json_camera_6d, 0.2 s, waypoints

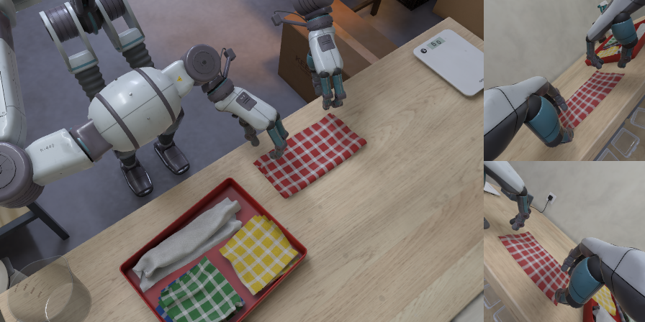R 58 -41 1026, 21 65 73, 79 32 -52, 43, tips 21 26 153, 30 90 154, 6 90 155. L 215 -171 1100, 14 71 69, -27 -65 71, 43, tips 21 -26 153, 30 -90 154, 6 -90 154. Base. Camera 1790, 0 -50 -87
{"right": {"position": [0.058, -0.041, 1.026], "rotation": [0.571, -0.687, 0.449, 0.793, 0.320, -0.518], "gripper": 0.043, "thumb": [0.021, 0.026, 0.153], "index": [0.030, 0.090, 0.154], "middle": [0.006, 0.090, 0.155]}, "left": {"position": [0.215, -0.171, 1.100], "rotation": [-0.952, 0.288, -0.103, -0.273, -0.647, 0.712], "gripper": 0.043, "thumb": [0.021, -0.026, 0.153], "index": [0.030, -0.090, 0.154], "middle": [0.006, -0.090, 0.154]}, "base": [0.000, 0.000, 0.000]}

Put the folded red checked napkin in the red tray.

{"right": {"position": [0.076, -0.024, 1.009], "rotation": [0.450, -0.759, 0.470, 0.866, 0.244, -0.436], "gripper": 0.043, "thumb": [0.022, 0.026, 0.153], "index": [0.030, 0.090, 0.154], "middle": [0.006, 0.090, 0.155]}, "left": {"position": [0.216, -0.170, 1.093], "rotation": [-0.981, 0.185, -0.057, -0.172, -0.695, 0.698], "gripper": 0.043, "thumb": [0.021, -0.026, 0.153], "index": [0.030, -0.090, 0.154], "middle": [0.006, -0.090, 0.154]}, "base": [0.000, 0.000, 0.000]}
